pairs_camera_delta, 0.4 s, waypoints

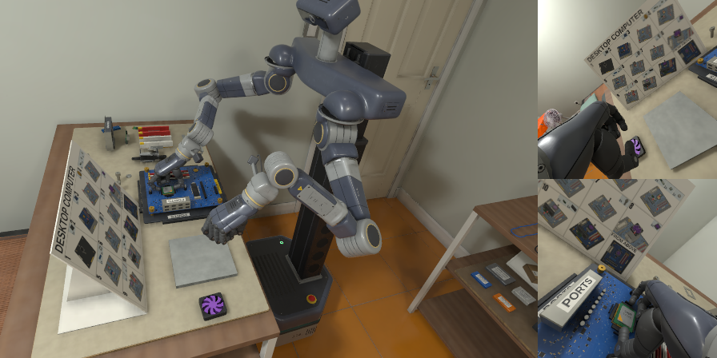R -356 40 1163, -13 85 51, -92 8 -38, 26, tips 16 19 106, 17 76 109, 6 44 65, -10 41 58, -21 41 52. L -112 148 827, -14 80 58, 93 -10 36, 10, tips 18 -29 107, 17 -64 108, 6 -44 74, -10 -40 66, -22 -39 59. Base. Camera 797, 14 -80 -58

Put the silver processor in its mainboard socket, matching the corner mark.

R: position x=+2 y=-6 z=-4 rotation rx=+0.0 ry=-0.1 rz=+0.0 grip=+1 thumb thumb_x=+1 thumb_y=-1 thumb_z=-1 index index_x=-1 index_y=+1 index_z=-1 middle middle_x=+0 middle_y=+0 middle_z=+2 ring ring_x=+0 ring_y=+0 ring_z=+2 little little_x=+0 little_y=-1 little_z=+1 | L: position x=+0 y=+0 z=+0 grip=+1 thumb thumb_x=+0 thumb_y=+0 thumb_z=+0 index index_x=+0 index_y=+0 index_z=+0 middle middle_x=+0 middle_y=+0 middle_z=+0 ring ring_x=+0 ring_y=+0 ring_z=+0 little little_x=+0 little_y=+0 little_z=+0 | base forward=+0 left=+0 turn_left=+0.0
